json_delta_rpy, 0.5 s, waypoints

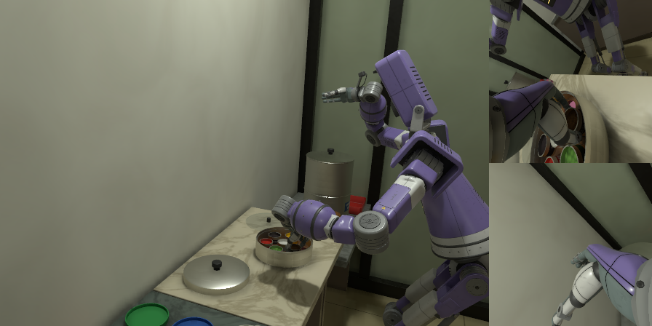R 500 -290 548, 95 25 -17, 23 -97 -12, 96, tips 15 -12 123, 21 106 124, 4 106 125, -13 107 122. L 445 258 56, 28 -17 -94, 52 86 0, 29, tips 15 -16 124, 15 -75 125, 7 -45 63, -10 -42 56. Base. Camera 98 1574 744, 37 -89 -27, -92 -39 3

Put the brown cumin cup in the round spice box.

{"right": {"position": {"x": -0.1, "y": -0.1, "z": 0.0}}, "left": {"position": {"x": -0.2, "y": 0.0, "z": -10.4}, "rotation": {"roll": 0.1, "pitch": 0.0, "yaw": 0.0}, "grip": 0.31, "thumb": {"thumb_x": -0.2, "thumb_y": 1.9, "thumb_z": 0.0}, "index": {"index_x": -0.1, "index_y": -1.9, "index_z": 0.1}, "middle": {"middle_x": 0.0, "middle_y": 0.5, "middle_z": 0.6}, "ring": {"ring_x": 0.0, "ring_y": 0.0, "ring_z": -0.1}}}
